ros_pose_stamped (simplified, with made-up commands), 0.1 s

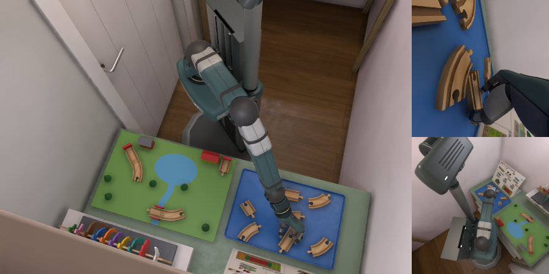R 108 720 798, 49 35 -80, -60 80 -1, 26, tips 16 18 124, 15 74 125, 6 43 71. Base. Camera 366 778 2308, -12 -38 -92, -86 51 -9
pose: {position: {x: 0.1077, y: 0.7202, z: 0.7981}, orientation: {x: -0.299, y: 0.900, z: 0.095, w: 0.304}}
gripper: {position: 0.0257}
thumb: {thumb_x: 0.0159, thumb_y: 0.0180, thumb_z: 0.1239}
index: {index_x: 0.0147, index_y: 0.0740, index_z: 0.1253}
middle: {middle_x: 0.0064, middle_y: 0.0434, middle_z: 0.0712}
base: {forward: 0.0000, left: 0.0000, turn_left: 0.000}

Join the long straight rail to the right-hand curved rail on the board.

pose: {position: {x: 0.1061, y: 0.7243, z: 0.7973}, orientation: {x: -0.319, y: 0.877, z: 0.118, w: 0.340}}
gripper: {position: 0.0105}
thumb: {thumb_x: 0.0146, thumb_y: 0.0212, thumb_z: 0.1245}
index: {index_x: 0.0151, index_y: 0.0713, index_z: 0.1250}
middle: {middle_x: 0.0064, middle_y: 0.0435, middle_z: 0.0712}
base: {forward: 0.0002, left: 0.0000, turn_left: 0.000}
